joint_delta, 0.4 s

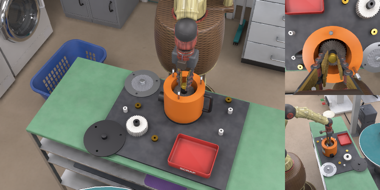R joints 2 3 32 98 0 46 15, 542 -14 1046, 0 0 -100, -29 -96 0, 22. Torso joints 266. Base. Camera 1472 -16 2124, -62 -12 -78, -10 99 -7

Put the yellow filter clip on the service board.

R500482477494500548500480 B500500500
